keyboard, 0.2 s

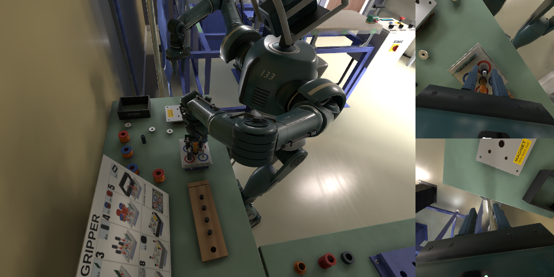R -118 560 976, 1 100 -1, -75 0 -67, 38. L 2 616 576, 16 97 19, 73 1 -68, 29. Base. Camera 728, 3 73 68, 100 -4 0

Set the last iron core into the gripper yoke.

R> d4 r3 s38 k1 l1 L> d3 r34 s9 k1 j1
